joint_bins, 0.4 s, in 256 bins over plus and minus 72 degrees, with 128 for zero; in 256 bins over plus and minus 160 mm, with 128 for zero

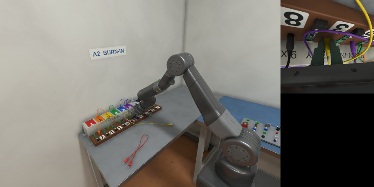R joints -5 50 73 52 24 -68, 743 84 846, 61 36 -71, -51 86 0, 11. Torso joints 390. Base. Camera 4 563 1406, 72 -57 -39, -64 -76 -7

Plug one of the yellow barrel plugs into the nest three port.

128 128 128 128 128 128 59 128 128 128 128
